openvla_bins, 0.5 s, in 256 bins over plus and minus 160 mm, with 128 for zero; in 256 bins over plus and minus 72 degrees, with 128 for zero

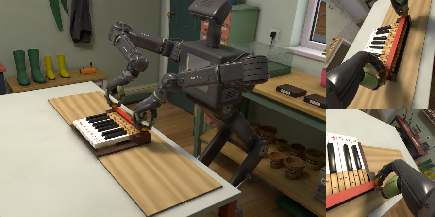R -217 -23 1527, -5 92 39, -98 -12 17, 20, tips 14 28 124, 24 64 126, 6 63 125, -10 43 56, -22 42 51. L -71 69 1323, -3 92 39, 98 10 -17, 21, tips 14 -29 124, 24 -65 125, 6 -64 125, -10 -43 56, -22 -42 51. Base. Camera 675, 4 -92 -40

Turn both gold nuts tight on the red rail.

128 128 128 125 196 157 14 128 128 128 128 128 128 128 128 128 128 128 128 128 128 128 128 129 128 126 196 157 15 128 129 129 128 126 129 128 127 129 128 128 128 128 128 128 128 128 128
